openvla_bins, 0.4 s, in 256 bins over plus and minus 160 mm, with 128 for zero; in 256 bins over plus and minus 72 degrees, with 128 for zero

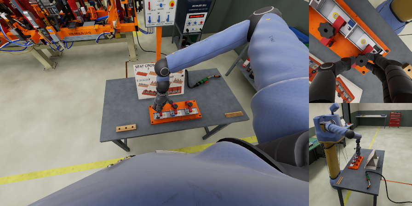R 47 31 849, 0 53 85, -67 63 -39, 25, tips 0 -24 176, 15 22 178, -15 24 178. Base. Head -8 58. Camera 845, 0 -52 -85

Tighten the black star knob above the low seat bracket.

128 129 127 128 166 190 17 128 128 128 128 128 128 128 128 128 128 128 128 128 128
